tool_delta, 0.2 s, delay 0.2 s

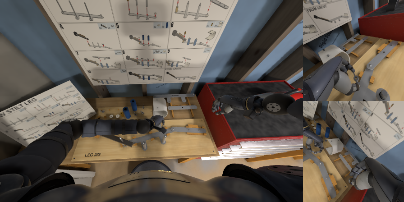R 348 471 277, -9 100 -1, -47 -3 88, 3, tips 15 38 125, 21 56 125, 4 56 125, -13 57 122, -28 58 109. L 73 661 270, 33 94 -10, -39 3 -92, 22, tips 15 -21 124, 15 -70 125, 6 -45 63, -10 -43 56, -22 -41 51. Base. Camera 721, 0 80 59, 100 0 0

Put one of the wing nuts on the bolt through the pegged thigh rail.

R500500500500500500499t500500500m500500500r500500500l500500500 L564469523496500511485t501489498i501511498m500500500r500500500l500500500 B500500500
